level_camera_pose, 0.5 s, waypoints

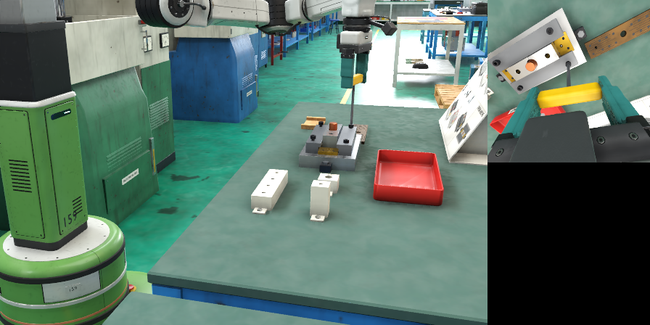R 276 219 1324, 0 100 0, 54 0 84, 83. Base. Camera 398, 0 31 95, 100 1 0
R569555581500600500554500584083 B500500500

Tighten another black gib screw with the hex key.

R569552581500600500483500598073
